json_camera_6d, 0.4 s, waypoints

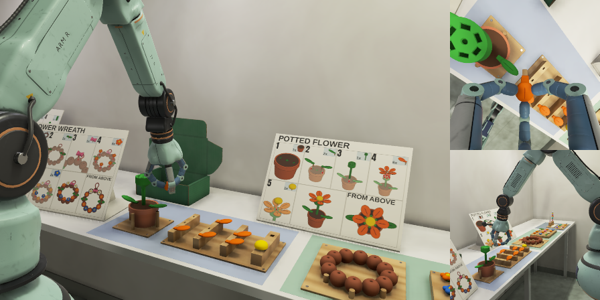R -156 108 1018, 7 91 41, 98 3 -22, 27, tips 0 -21 132, 18 10 133, -20 11 133. Base. Camera 457, 3 -98 -21
{"arm": {"position": [-0.156, 0.108, 1.018], "rotation": [0.208, -0.416, 0.885, 0.976, 0.026, -0.217], "gripper": 0.027, "thumb": [0.000, -0.021, 0.132], "index": [0.018, 0.010, 0.133], "middle": [-0.020, 0.011, 0.133]}, "base": [0.000, 0.000, 0.000]}

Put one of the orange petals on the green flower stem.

{"arm": {"position": [-0.224, 0.055, 1.017], "rotation": [0.846, -0.145, 0.513, 0.532, 0.292, -0.795], "gripper": 0.013, "thumb": [0.000, -0.015, 0.128], "index": [0.008, 0.005, 0.127], "middle": [-0.010, 0.006, 0.127]}, "base": [0.000, 0.000, 0.000]}
